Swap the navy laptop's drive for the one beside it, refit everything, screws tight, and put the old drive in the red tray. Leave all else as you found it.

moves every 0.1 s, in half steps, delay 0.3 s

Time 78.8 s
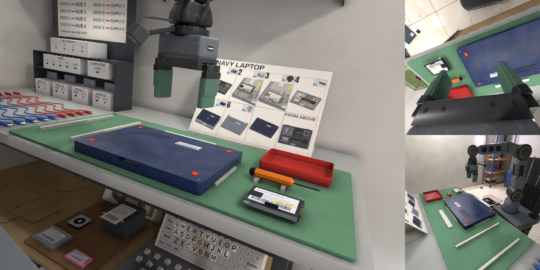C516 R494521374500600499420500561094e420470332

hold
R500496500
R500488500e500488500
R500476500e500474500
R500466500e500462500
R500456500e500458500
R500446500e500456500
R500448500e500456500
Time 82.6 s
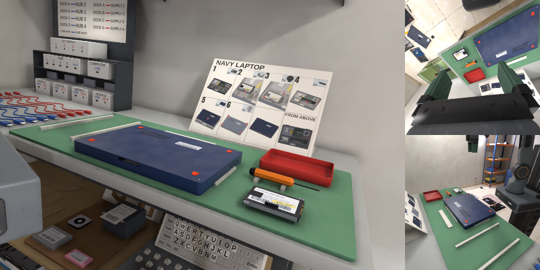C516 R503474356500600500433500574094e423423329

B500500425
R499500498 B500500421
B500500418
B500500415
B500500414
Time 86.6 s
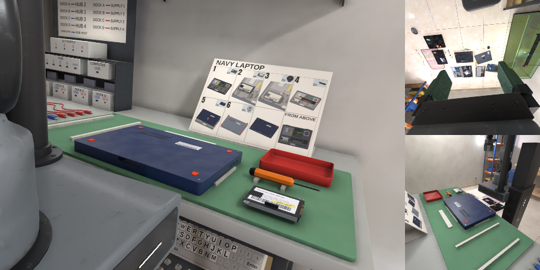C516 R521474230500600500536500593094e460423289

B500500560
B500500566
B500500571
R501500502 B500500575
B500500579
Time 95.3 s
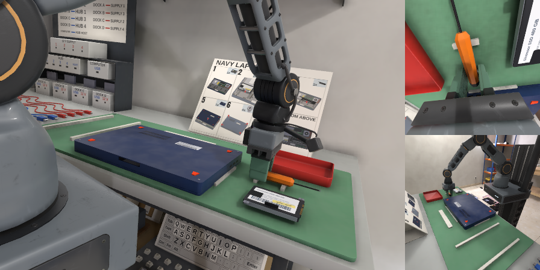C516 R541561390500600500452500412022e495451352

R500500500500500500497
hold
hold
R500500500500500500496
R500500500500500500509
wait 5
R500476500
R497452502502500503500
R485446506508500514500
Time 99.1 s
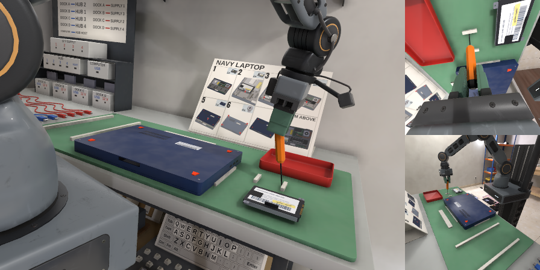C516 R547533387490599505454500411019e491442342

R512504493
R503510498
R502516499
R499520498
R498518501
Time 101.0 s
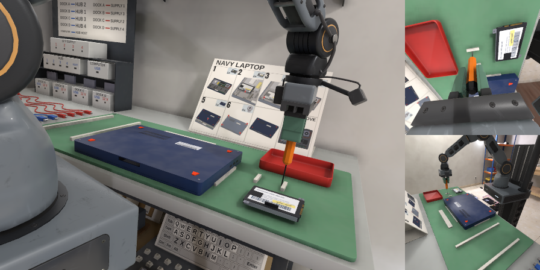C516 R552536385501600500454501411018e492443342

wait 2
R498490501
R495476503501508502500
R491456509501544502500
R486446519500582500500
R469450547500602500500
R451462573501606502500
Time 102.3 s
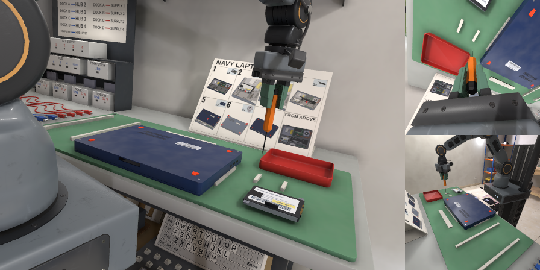C516 R539522404500600500400500498018e484441348

R479514532500600500500
R489512513500564500500
R497504504500526500500
hold
R502500499
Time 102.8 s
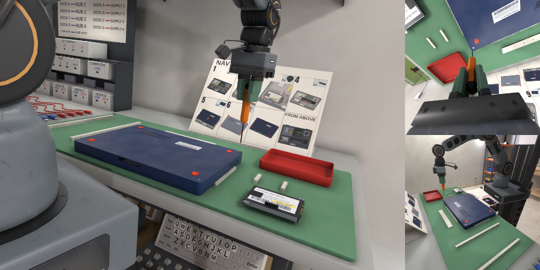C516 R531523416500600499432501573018e482444354

hold
hold
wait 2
R500504500500542500500
R500510500501586502500
R498514501501606502500
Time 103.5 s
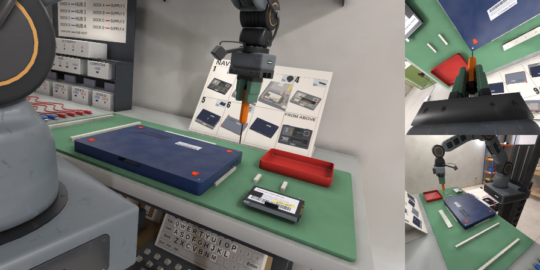C516 R531523416500600499434501575018e482444354

R500512500500608500500
R500508500500608500500
R500502500500606500500
R500500500500606500500
R500500500500608500500
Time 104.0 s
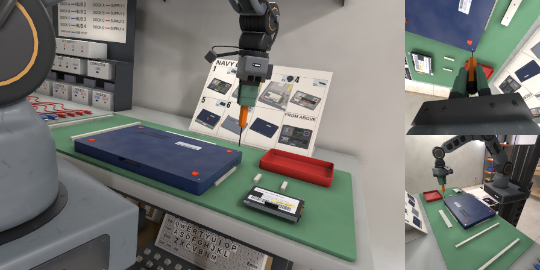C516 R531526416500600500517500599018e482444355

R501500502500608500500
R501500502500608500500
R500500500500608500500
R500500500500608500500
R500498500500608500500
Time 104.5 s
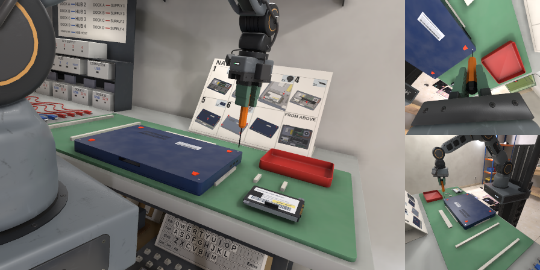C516 R531526416500600500591500541018e482445355

R502498499500600500500
R500500500500564500500
R500500500
hold
R500498500500500500500
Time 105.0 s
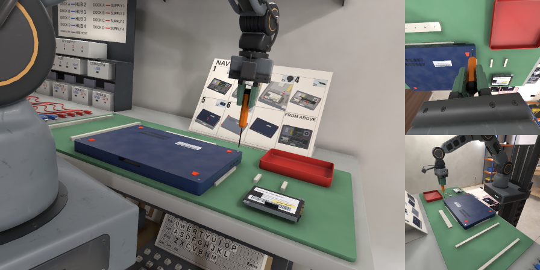C516 R531526416500600500591500458018e482445355

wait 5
R500506500
R502512499
R502514499
R500510500
R500508500
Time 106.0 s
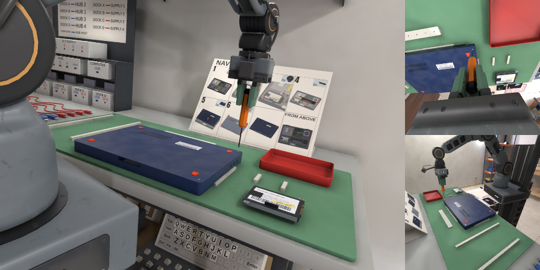C516 R531527416500600500590500457018e483445355

R500506500500492500500
R500504500500452500500
R500504500500406500500
R498506501500380500500
R497506499500376500500
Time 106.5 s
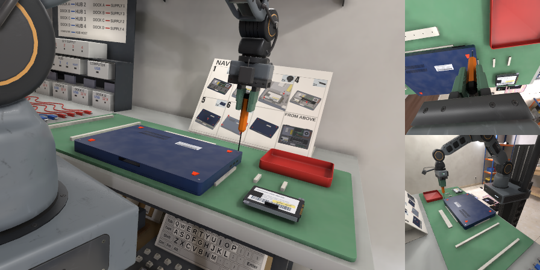C516 R531529416500600500592500462018e483445355

R499506498500376500500
R499506498500376500500
R499506498500376500500
R499506498499374498500
R499506498499374498500
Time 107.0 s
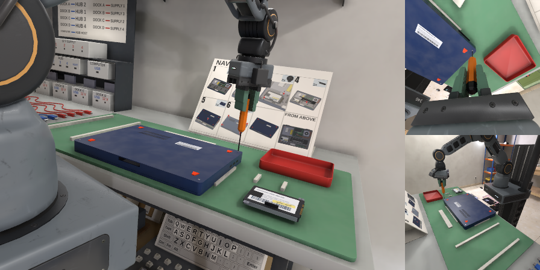C516 R531529416500600500578500562018e483445355

R500506500497376499500
R502506499498376501500
R502506499498376501500
R501506497500376500500
R501506497499374498500
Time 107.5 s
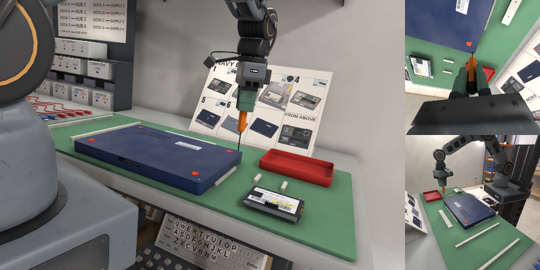C516 R531529416500600500489500599018e482445355

R502506499499374498500
R502506499499376498500
R502506499499376498500
R502506499499374498500
R502506499499374498500
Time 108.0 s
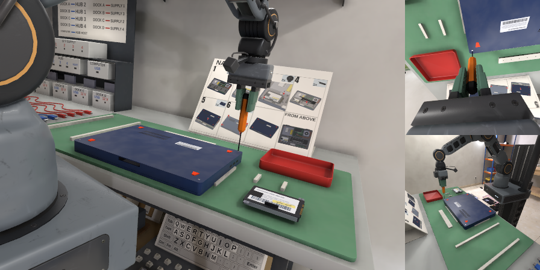C516 R531529416500600500403500523018e483445355

R503506501499376498500
R501506502499376498500
R501506502499376498500
R500506500499376498500
R500506500500376500500
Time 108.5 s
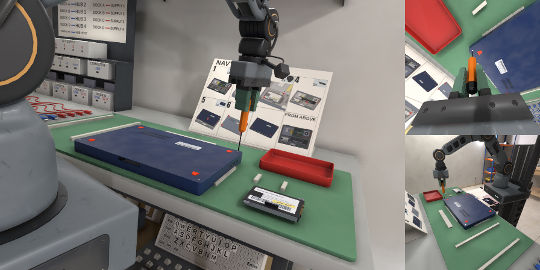C516 R531529416500600500437500422018e483445355

R500506500500374500500
R500506500500382500500
R500506500500424500500
hold
R500506500500494500500
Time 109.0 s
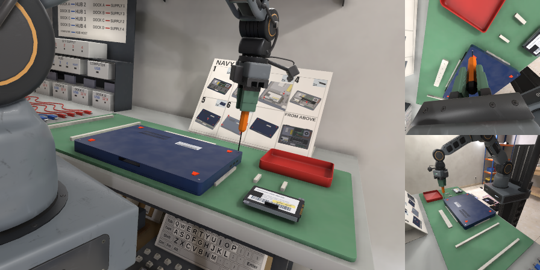C516 R531529416500600500542500409018e483445355

hold
hold
R500500500
R500494500500508500500
R500494500500550500500
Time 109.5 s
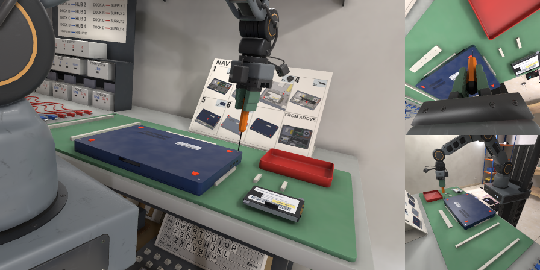C516 R531529416500600500562500421018e483445355

R499496498500596500500
R501498497500618500500
R502498499500622500500
R500500500500622500500
R500502500499622503500
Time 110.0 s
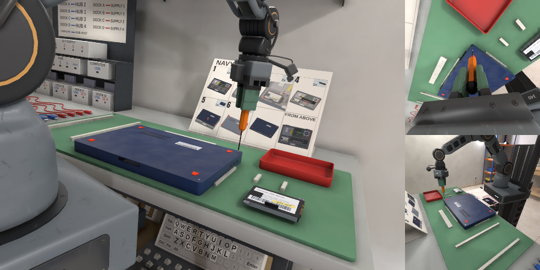C516 R531528416500600500520500402018e483445355

R499500498501622502500
R499500498500624500500
R497498499500624500500
R498500501500622500500
R500500500500622500500
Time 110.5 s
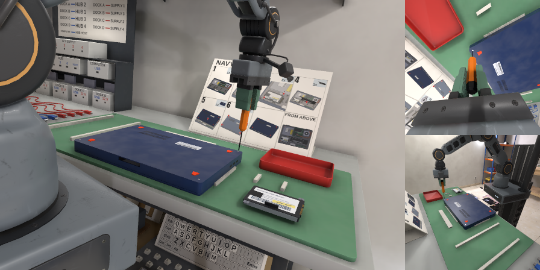C516 R532528416500600500415500448018e483445355

R500500500501624502500
R498500501501624502500
R500500500501622502500
R500500500500622500500
R500500500500624500500
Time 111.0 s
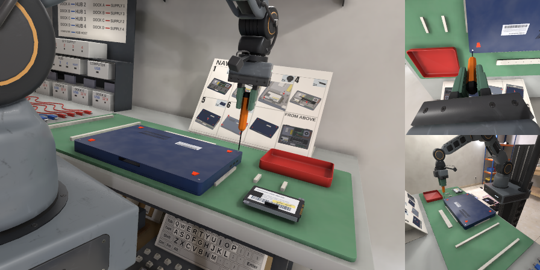C516 R531528416500600500416500554018e482445355

R498500501500624500500
R499500503501624502500
R501500502501622502500
R502500499500622500500
R500498500500622500500
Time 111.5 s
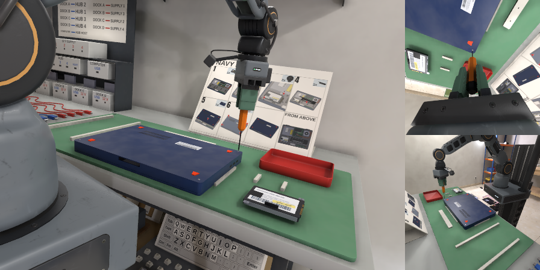C516 R531528416500600500512500599018e482445355

R500498500500624500500
R501500502500624500500
R503500501500624500500
R500500500500622500500
R502500499500614500500
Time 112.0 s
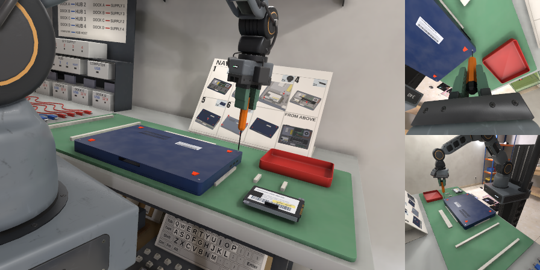C516 R531528416500600500595500532018e483445355

R500504500500574500500
R500508500500520500500
R500506500500456500500
R500504500500406500500
R500504500500382500500
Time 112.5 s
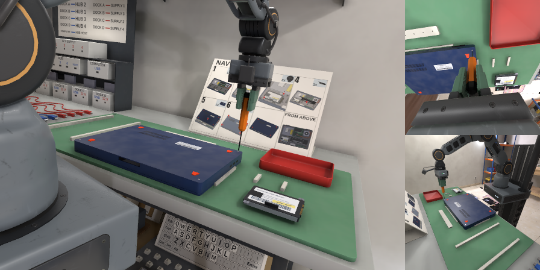C516 R531529416500600500591500459018e483445355

R500506500500376500500
R499506498500374500500
R499506498500374500500
R499506498500376500500
R499506498500376500500
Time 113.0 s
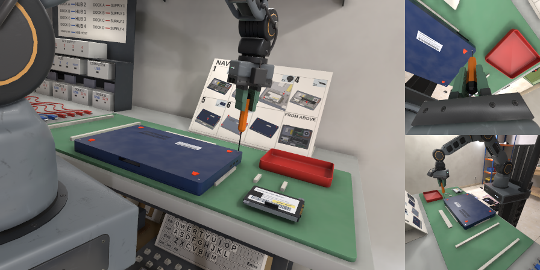C516 R531528416500600500585500553018e483445355

R499506498499374498500
R500506500499374498500
R500506500497376499500
R502506499498376501500
R501506497500374500500
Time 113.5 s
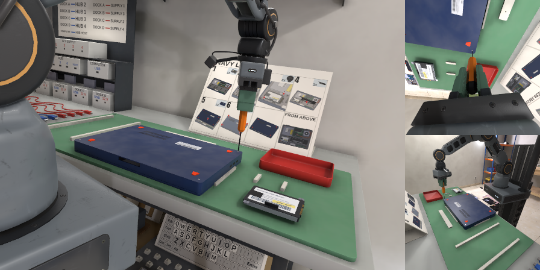C516 R531528416500600501489500599018e482445355

R501506497499374498500
R502506499499376498500
R502506499499376498500
R502506499499376498500
R502506499499374498500
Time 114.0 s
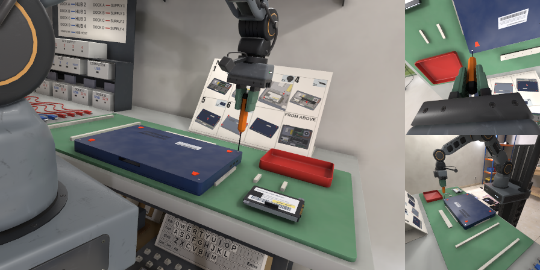C516 R531528416500600501410500543018e483445355

R503506501499374498500
R503506501499376498500
R501506502499376498500
R501506502499376498500
R500506500499374498500
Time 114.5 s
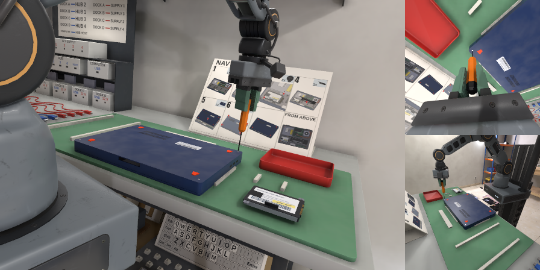C516 R531528416500600500429500430018e483445355

R500506500499374498500
R500506500500376500500
R500506500500384500500
R500506500500424500500
hold
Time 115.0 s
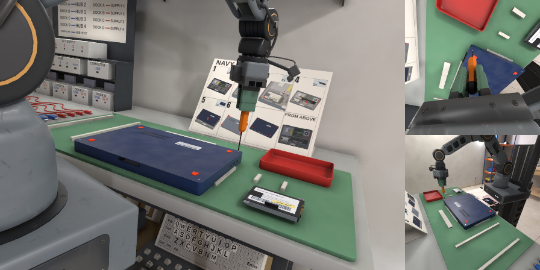C516 R531528416500600500533500405018e483445355

hold
hold
R500500500
R500494500500506500500
R502494499500548500500
R501496497500594500500
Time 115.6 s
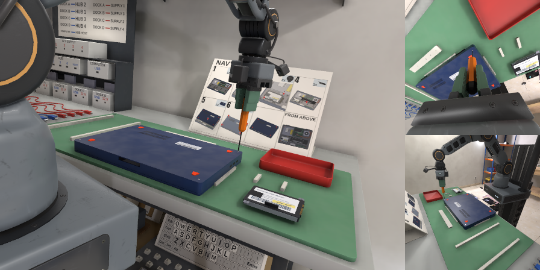C516 R531528416500600500561500421018e483445355

R500498500500618500500
R500498500500622500500
R499500498500624500500
R499500498500624500500
R500500500501622502500
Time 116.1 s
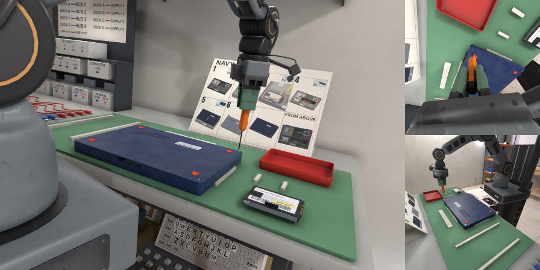C516 R532527416500600500488500401018e483445355

R500500500501622502500
R499500498500624500500
R497500499498624501500
R498500501501622502500
R500500500501622502500
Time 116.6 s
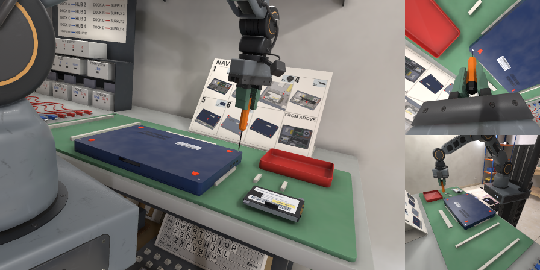C516 R531528416500600500405500468018e482445355

R500500500500624500500
R498500501500624500500
R498500501500622500500
R500500500501622502500
R500500500501624502500
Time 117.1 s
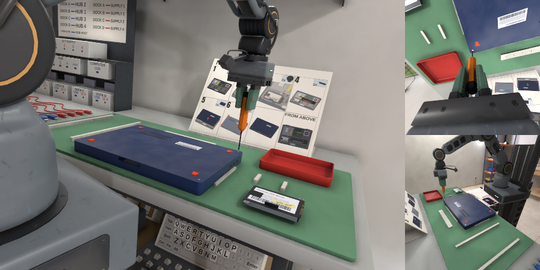C516 R531528416500600500423500563018e482445355

R501500502500624500500
R501500502500624500500
R500500500500622500500
R500500500500622500500
R500498500500624500500
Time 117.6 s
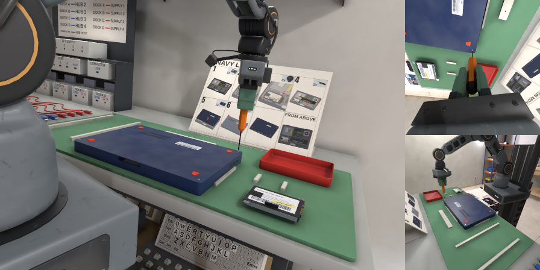C516 R531528416500600500534500594018e482445355

R501498502500624500500
R503500501501622502500
R502500499501622502500
R502500499500616500500
R500504500499574498500
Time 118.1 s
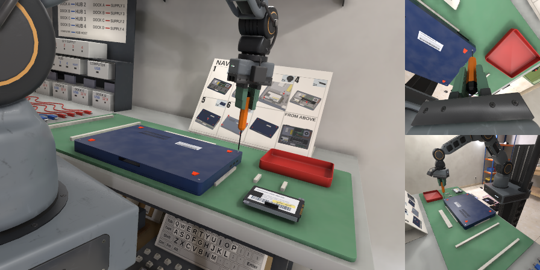C516 R531528416500600500599500511018e483445355

R500508500500520500500
R500506500500456500500
R500504500500406500500
R498504501499382498500
R498506501499376498500
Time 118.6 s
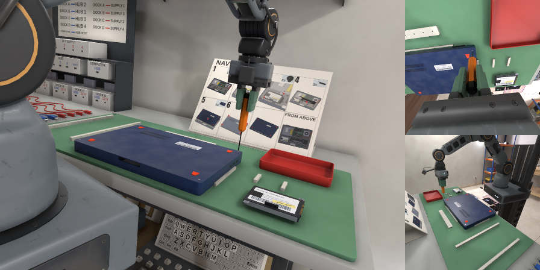C516 R531528416500600500595500470018e483445355

R499506498500374500500
R499506498500376500500
R499506498500376500500
R500506500500376500500
R500506500498376501500
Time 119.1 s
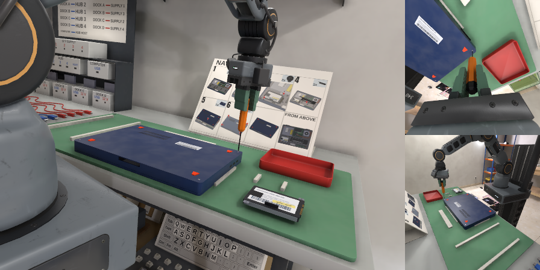C516 R531528416500600500570500571018e483445355

R500506500497376499500
R499506498499376498500
R501506497500376500500
R502506499500376500500
R502506499499376498500
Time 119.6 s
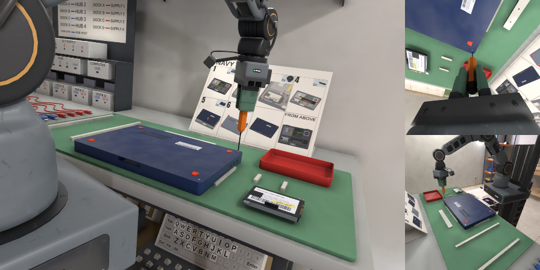C516 R531528416500600500467500594018e482445355

R502506499499374498500
R502506499499374498500
R502506499499376498500
R502506499499376498500
R503506501499376498500
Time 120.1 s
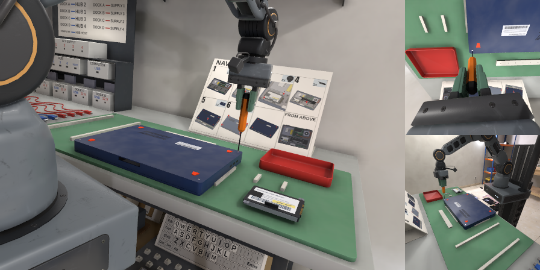C516 R531528416500600500401500511018e483445355

R503506501499376498500
R503506501499376498500
R501506502499376498500
R501506502499376498500
R500506500499376498500
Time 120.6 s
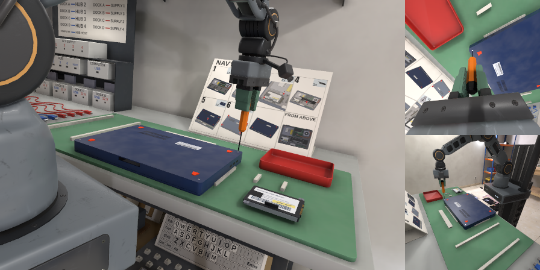C516 R531528416500600500447500415018e483445355

R500506500500376500500
R500506500500384500500
R500506500500424500500
R500506500
hold
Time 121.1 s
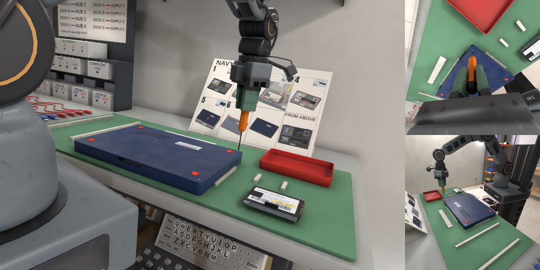C516 R531528416500600500551500414018e483445355

hold
R500500500
R500494500500508500500
R500494500500548500500
R500496500500594500500
R502498499500618500500
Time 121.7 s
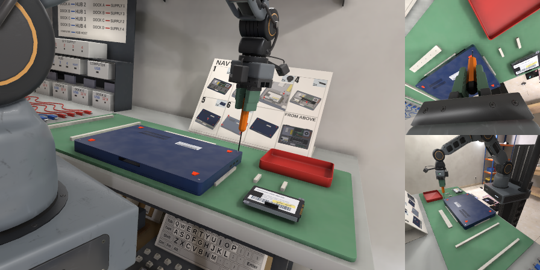C516 R532528416500600500561500421018e483445355

R501498497500622500500
R499500498500624500500
R499500498501624502500
R500500500501622502500
R500500500500622500500
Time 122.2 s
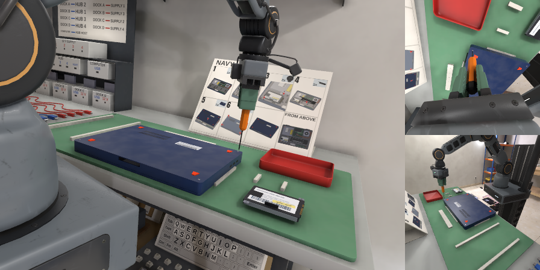C516 R532527416500600500477500403018e482445355

R497500499498624501500
R497500499501624502500
R500500500501624502500
R500500500500622500500
R498500501500622500500
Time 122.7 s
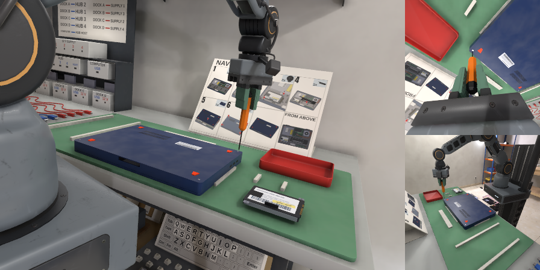C516 R531527416500600500402500479018e482445355

R498500501500624500500
R500500500501624502500
R501500502501622502500
R500500500500622500500
R500500500500624500500
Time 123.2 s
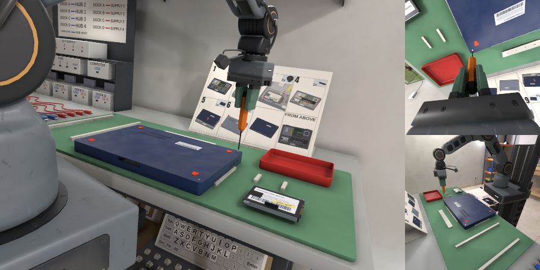C516 R531527416500600500439500579018e482445355

R500500500500624500500
R501498502501624502500
R501498502501622502500
R501500502500622500500
R500500500500624500500
